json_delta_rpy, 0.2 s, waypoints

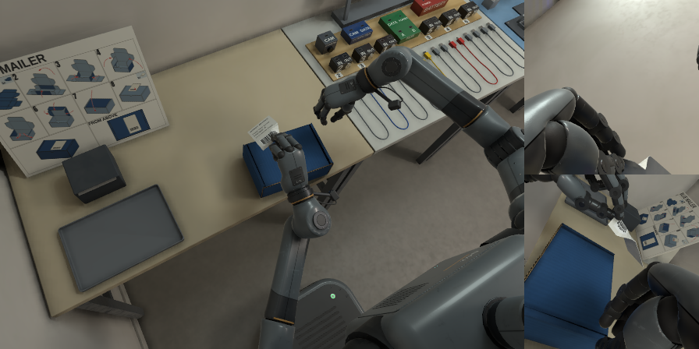R 572 -167 993, 2 4 -100, 38 93 5, 10, tips 17 34 123, 25 60 125, 6 60 125, -13 40 67. L 557 12 1037, 94 -5 -34, -33 3 -94, 0, tips 17 -43 122, 24 -53 124, 6 -52 123, -14 -43 56. Base. Camera 213 315 1791, 34 -26 -90, -49 -87 7

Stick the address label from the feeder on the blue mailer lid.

{"right": {"position": {"x": -0.2, "y": 0.1, "z": 0.1}, "thumb": {"thumb_x": 0.0, "thumb_y": -0.4, "thumb_z": 0.3}, "index": {"index_x": 0.0, "index_y": 0.1, "index_z": 0.2}, "middle": {"middle_x": 0.0, "middle_y": 0.2, "middle_z": 0.1}, "ring": {"ring_x": 0.0, "ring_y": 0.7, "ring_z": -0.5}}, "left": {"position": {"x": -25.3, "y": -42.8, "z": -8.9}, "rotation": {"roll": -1.3, "pitch": -5.0, "yaw": -2.4}, "thumb": {"thumb_x": 1.0, "thumb_y": -9.9, "thumb_z": -2.9}, "index": {"index_x": -1.0, "index_y": 7.1, "index_z": -2.9}, "middle": {"middle_x": 0.0, "middle_y": 2.0, "middle_z": -1.0}, "ring": {"ring_x": 0.1, "ring_y": 0.0, "ring_z": -0.1}}}
